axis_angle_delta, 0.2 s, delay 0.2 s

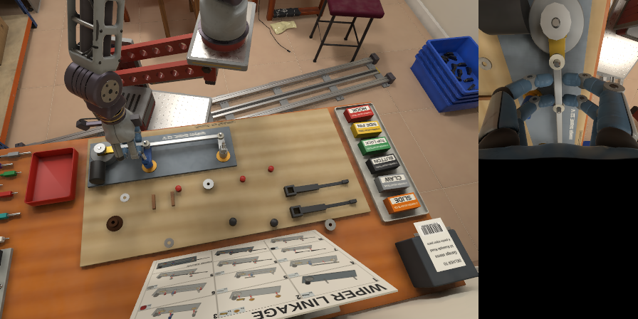R 103 -476 844, 0 0 -100, -29 96 0, 12, tips 18 -14 130, 18 13 130, -18 14 130, -18 -14 130. Base. Camera 405 -814 1508, 0 46 -89, 99 11 5

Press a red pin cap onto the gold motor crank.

position: 0.0 0.0 0.4; gripper: 1.8; thumb: 0.0 -0.3 0.0; index: 0.0 0.3 0.0; middle: 0.0 0.4 0.0; ring: 0.0 -0.4 0.0
base: 0.0 0.0 0.0
